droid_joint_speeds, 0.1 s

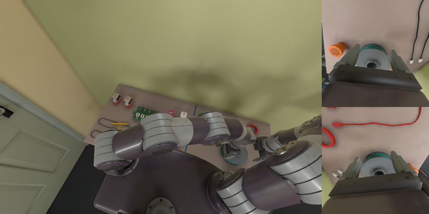R joints 40 31 61 70 0 19 -143, 337 -423 89, 0 0 -100, -98 -22 0, 86. L joints -62 63 29 46 0 43 -16, 302 -262 96, 0 0 -100, 98 21 0, 86. Torso joints 837. Base. Camera 6 16 896, 48 16 -86, 30 -95 0

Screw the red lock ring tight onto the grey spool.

[0.01, -0.18, -0.05, 0.12, 0.00, 0.12, -0.01, 0.09, 0.02, -0.20, 0.02, 0.12, 0.07, 0.05, -0.08, 0.09, 0.000, 0.000, 0.000, 0.00]
